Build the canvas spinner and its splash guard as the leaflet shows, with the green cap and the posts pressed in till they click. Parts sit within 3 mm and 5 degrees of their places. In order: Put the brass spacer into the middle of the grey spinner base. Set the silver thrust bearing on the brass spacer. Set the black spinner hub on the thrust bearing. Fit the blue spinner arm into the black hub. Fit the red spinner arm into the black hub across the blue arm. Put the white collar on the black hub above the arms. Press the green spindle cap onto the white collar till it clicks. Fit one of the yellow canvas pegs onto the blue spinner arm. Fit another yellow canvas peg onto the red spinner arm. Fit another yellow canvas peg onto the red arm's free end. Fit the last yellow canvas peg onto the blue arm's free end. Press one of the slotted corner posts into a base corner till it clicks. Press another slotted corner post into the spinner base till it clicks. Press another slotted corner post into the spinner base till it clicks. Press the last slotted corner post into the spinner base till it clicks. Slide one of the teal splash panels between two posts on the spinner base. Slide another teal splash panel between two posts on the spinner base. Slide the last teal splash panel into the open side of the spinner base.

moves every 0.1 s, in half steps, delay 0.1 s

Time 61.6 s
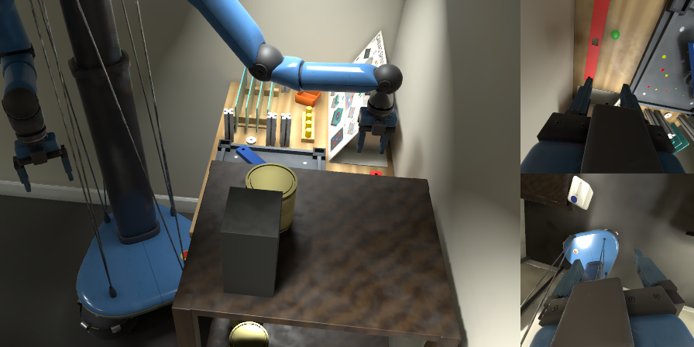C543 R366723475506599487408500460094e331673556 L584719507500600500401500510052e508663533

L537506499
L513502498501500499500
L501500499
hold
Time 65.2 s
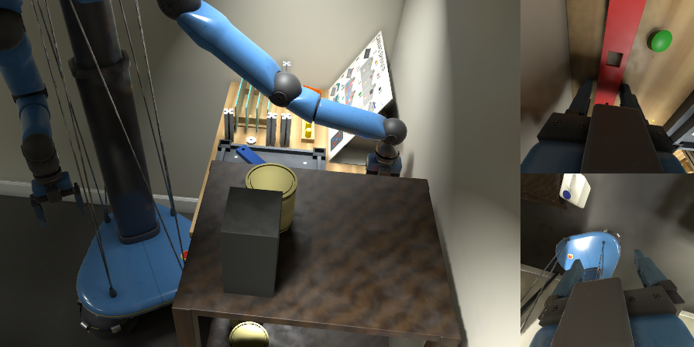C543 R366756475506599487408500460094e331707556 L593760506500600500401500515052e519684531

hold
L500500500
hold
hold
hold
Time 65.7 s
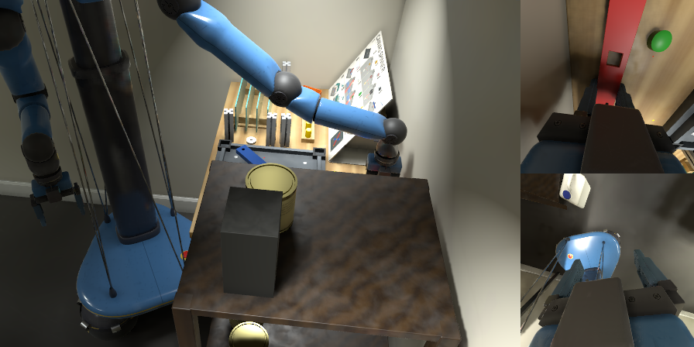C543 R366756475506599487408500460094e331707556 L593760506500600500401500515035e519684531

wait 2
R499496501 L500496500
R499486501e501486501 L500486500e497490500
R500470500e500470500 L500470500e497474500
R499458499e501462499 L499456499e497464500
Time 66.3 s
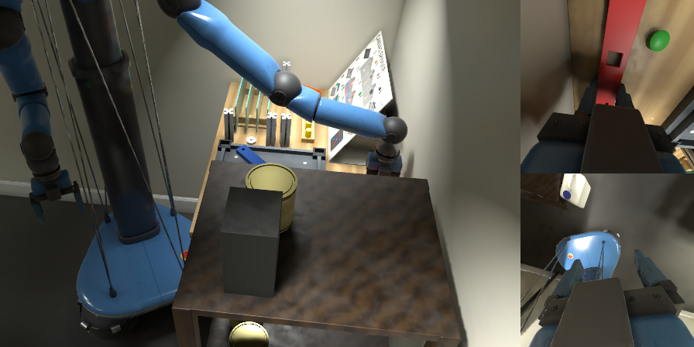C543 R366754475506599487408500460094e331706556 L594758506500600500401500515035e519684531

R499452499e501460499 L497448500e496466502
R500454500e500460500 L499450501e496464502
R500460500e500460500 L500458500e499462501
R500462500e500460500 L500462500e500462500
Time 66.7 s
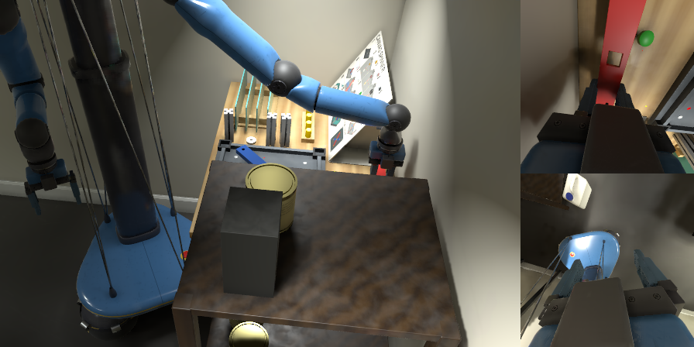C543 R366744475506599487408500460094e331697555 L593747507500600500401500515035e519676531

R500460500e500460500 L500460500e500462500
R500462500e500460500 L500462500e500460500
R499462501e500460500 L500462500e500462500
R499464501e500462500 L500462500e499464501
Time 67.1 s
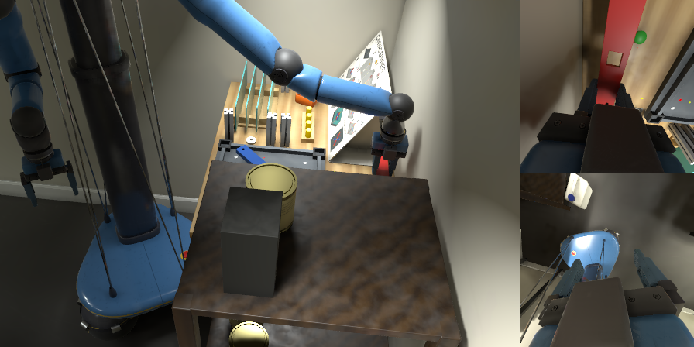C543 R366735475506599487408500460094e331689555 L593739506500600500401500515035e519667531

R500466500e500462500 L500464500e499464501
R500476500e499460501 L500474500e503460500
Re499476501 Le503474500
hold
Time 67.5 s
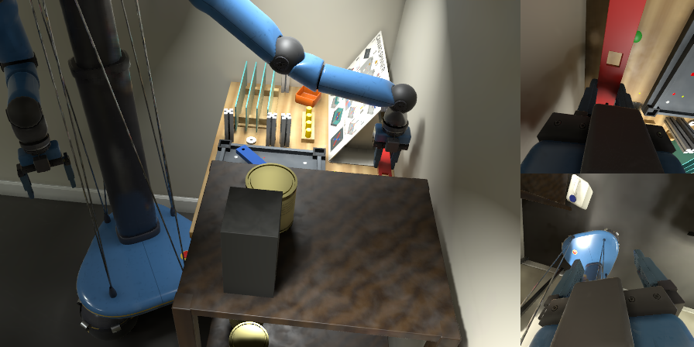C543 R366729475506599487408500460094e331680556 L593732506500600500401500515035e519658531

hold
hold
hold
L492474500499504499500
L482454502499508499500
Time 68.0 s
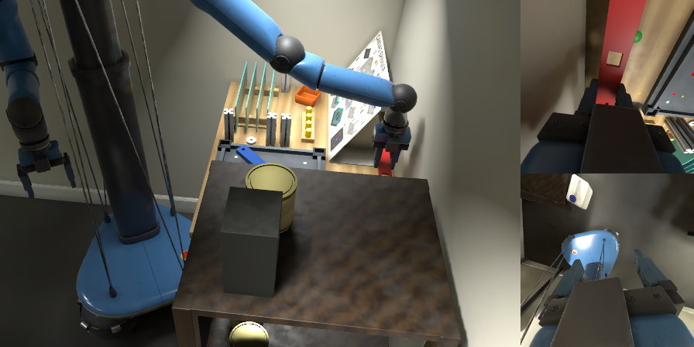C543 R366729475506599487408500460094e331679556 L593733506500600500401500515035e519657531

L458454507500514500500
L434460510500522500500
L411474513500528500500
L399488515500530503500
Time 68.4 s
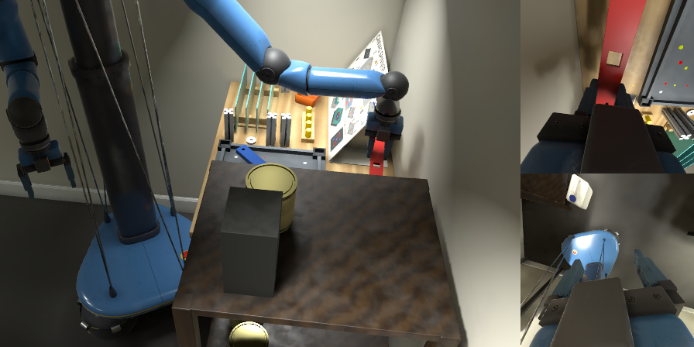C543 R366729475506599487408500460094e331680556 L585723508501600500403501526035e509670533

L394500517500532503500
R500498500 L394508517499532501500
L394514517499532501500
L394518517501532501500
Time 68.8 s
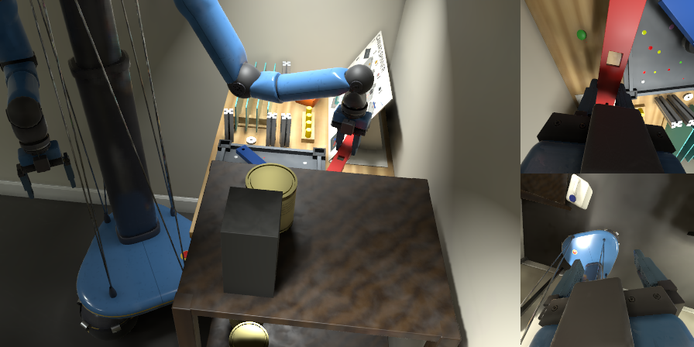C543 R366729475506599487408500460094e331680556 L563723511501600499412501548035e489684539

L394520517501532501500
L396520515500532503500
L399522515499532501500
L402526515500530500500
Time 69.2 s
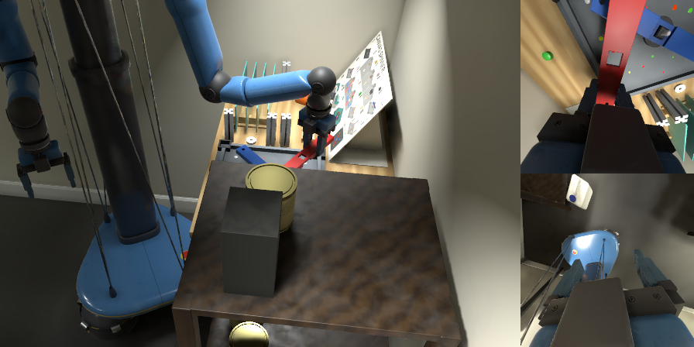C543 R366729475506599487408500460094e331680556 L540727515500600499427501568035e469692545

L417530513500520500500
L440536509500510503500
L469546504
L492550500
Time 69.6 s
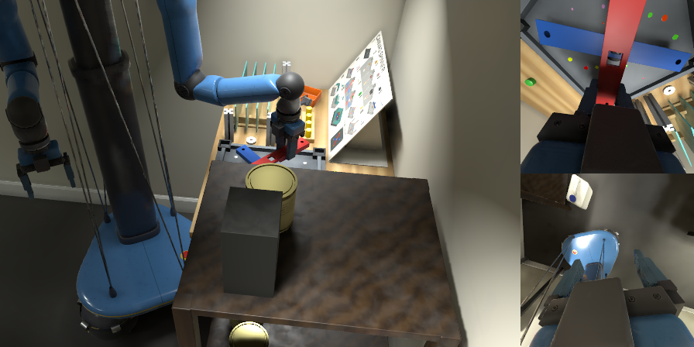C543 R366729475506599487408500460094e331680556 L521733518500600499438501579035e452694552

L500534500
hold
hold
hold
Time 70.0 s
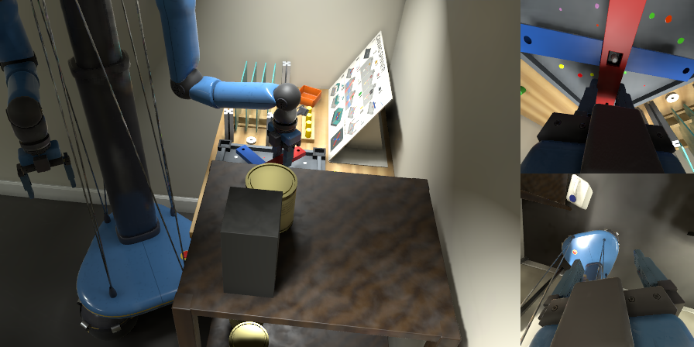C543 R366729475506599487408500460094e331680556 L521741518500600500439500579035e450694553

hold
hold
L500502500
L500506500500500500500
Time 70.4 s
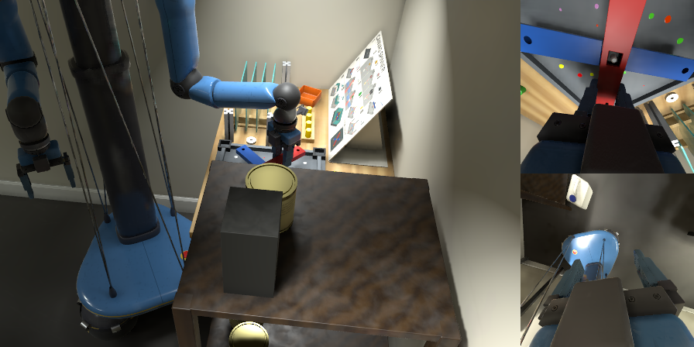C543 R366729475506599487408500460094e331680556 L520741518500600500439500579035e449694553

L499508501
L500510500
L500510500
L500498500
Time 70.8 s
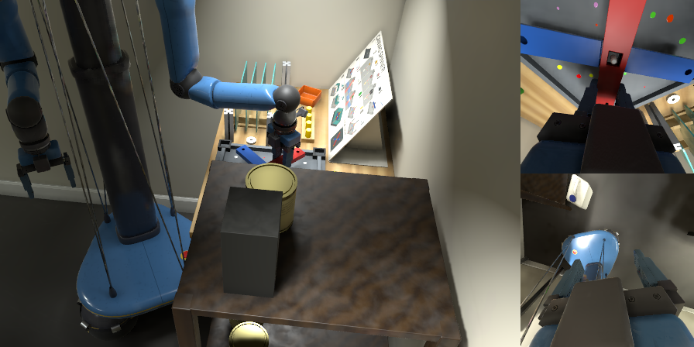C543 R366729475506599487408500460094e331680556 L520743518500600500439500579035e449694553

hold
hold
hold
hold
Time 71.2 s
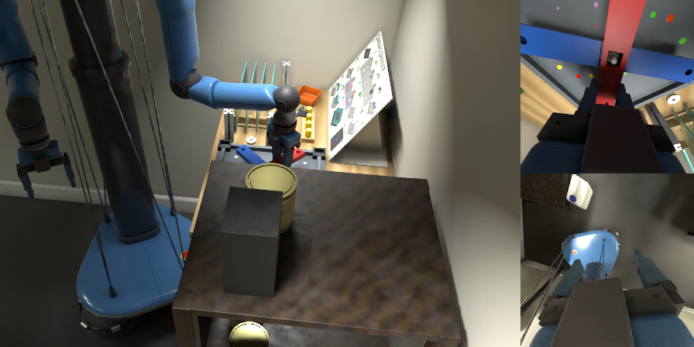C543 R366729475506599487408500460094e331680556 L520743518500600500439500579035e449694553

hold
hold
L499500499
L500500497
L499500499
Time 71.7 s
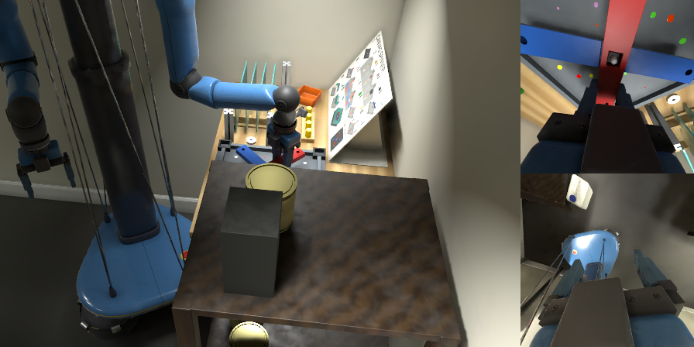C543 R366729475506599487408500460094e331680556 L520743518500600500439500579035e449694553

hold
L499500501
L500500503
L501500501
L503500500
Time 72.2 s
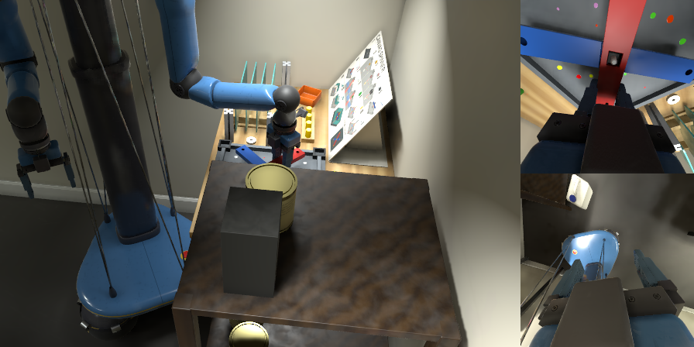C543 R366729475506599487408500460094e331680556 L520743518500600500439500579035e449694553

L501500499
L500500497
L499504499
L499506501
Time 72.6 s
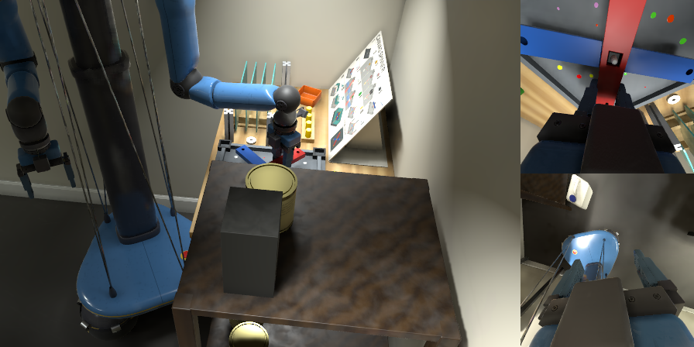C543 R366729475506599487408500460094e331680556 L520743518500600500439500579035e449694553

L499510501
L499512501501500499500
L500506500
hold
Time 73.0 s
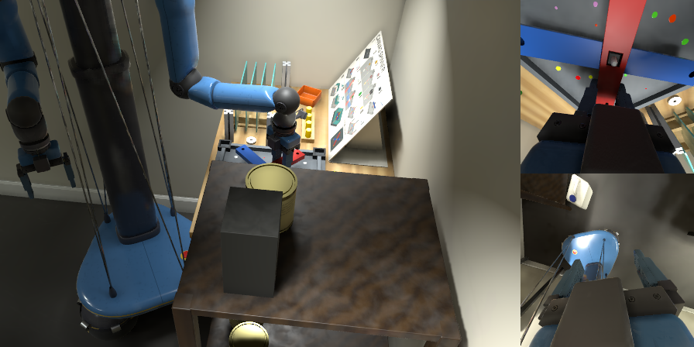C543 R366729475506599487408500460094e331680556 L520744518500600500438500579035e449694554

hold
L500500500500500500512
hold
hold
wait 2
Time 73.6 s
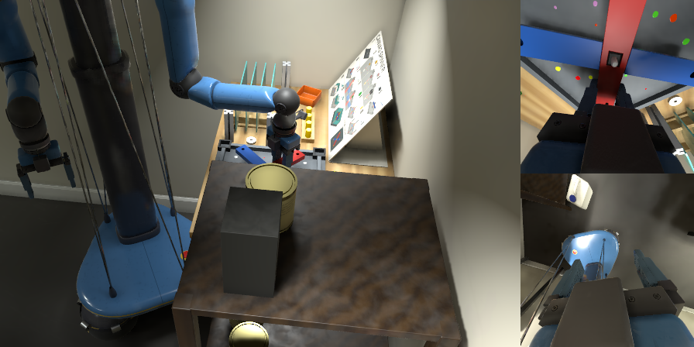C543 R366729475506599487408500460094e331680556 L520745518500600500439500579039e449694554

hold
L500490500
L500466500
L501446501503500497500
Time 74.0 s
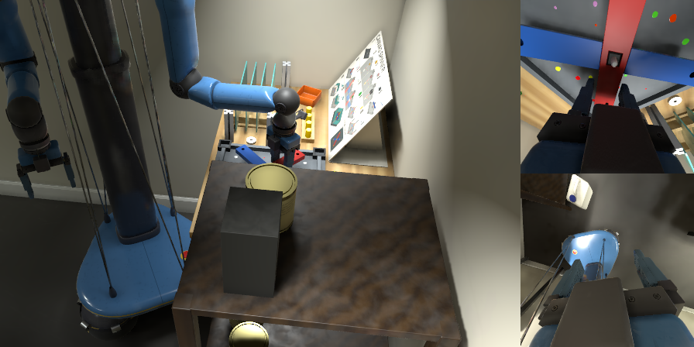C543 R366729475506599487408500460094e331680556 L520744518500600500439500579047e449694554

L503438503508500488500
L504440504516500480500
L506446505520500475500
L506452505520500475496
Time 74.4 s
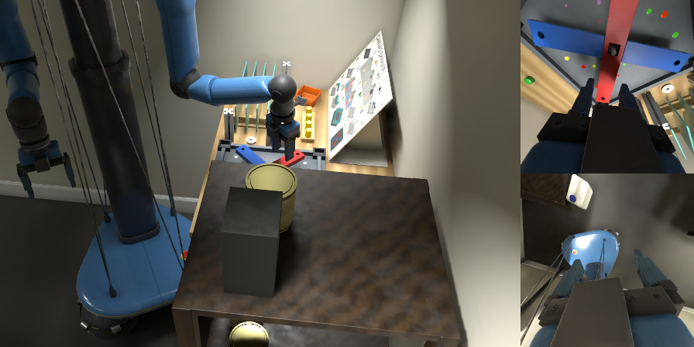C543 R366729475506599487408500460094e331680556 L521731519509599506439500579047e449694554

L504462504516500480500
L503472503512500487500
L503486503505500494500
L503496500501500499500
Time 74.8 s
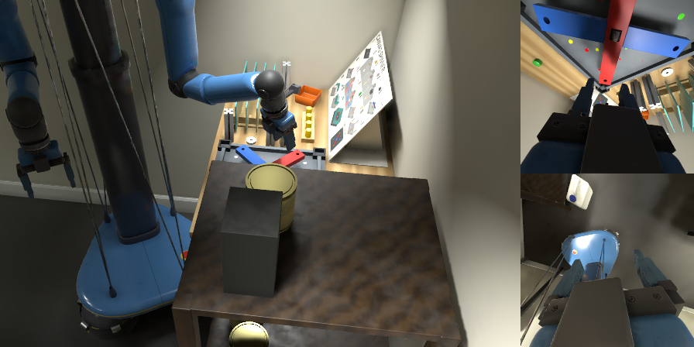C543 R366729475506599487408500460094e331680556 L522722520524595518439500579043e448694554

L500500500
hold
hold
hold
B500500502
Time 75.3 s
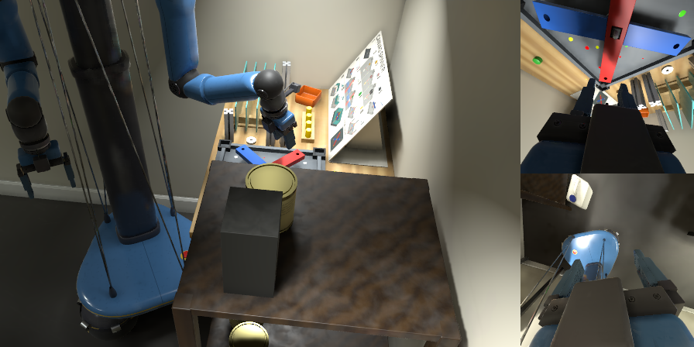C543 R366729475506599487408500460094e331680556 L522722520525595519439500579043e448694554

B500498509
B501495522
B501491536
B502488548
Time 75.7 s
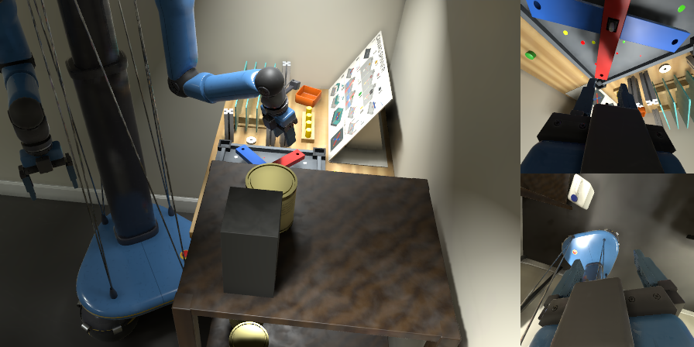C543 R369729473506599487410500456094e330680553 L522722525524595520435500576043e447694556

B502486557
B503485565
B503484570
B503483573
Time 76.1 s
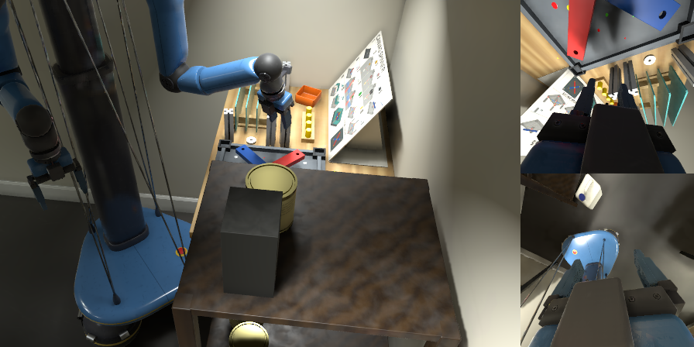C543 R377729466509599488420500440094e325680539 L519722546520595524422500563043e441694561

B503483572
B503484568
B503486562
B502488553
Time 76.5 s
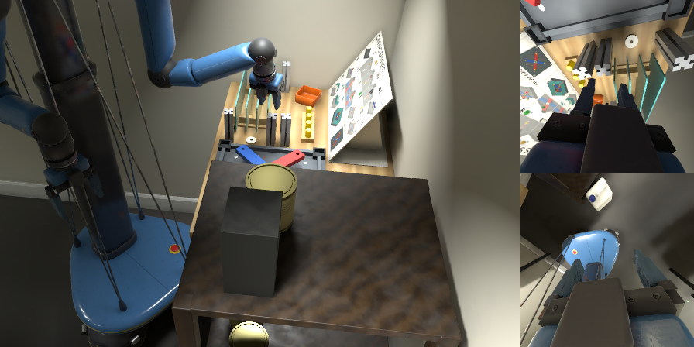C543 R390729461511599491435500424094e323680520 L511722569514595528410500545043e431694567

B501490542
B501493530
B501497517
hold
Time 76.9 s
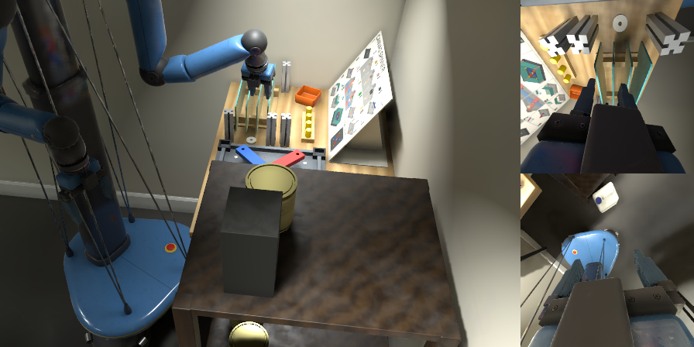C543 R397729459512599492444500417094e324680509 L505722580511595529406500534043e424694570

hold
hold
hold
hold
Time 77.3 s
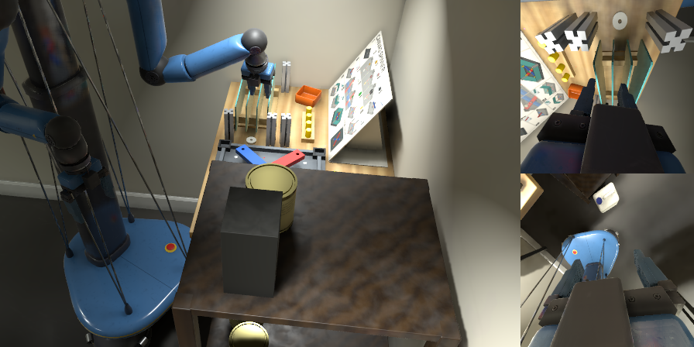C543 R398729459512599492444500417094e324680508 L505722581510595529406500533043e424694570

L493502489496498501500
L488508478490494503500
L483518467483488505500
L479528458477482506500
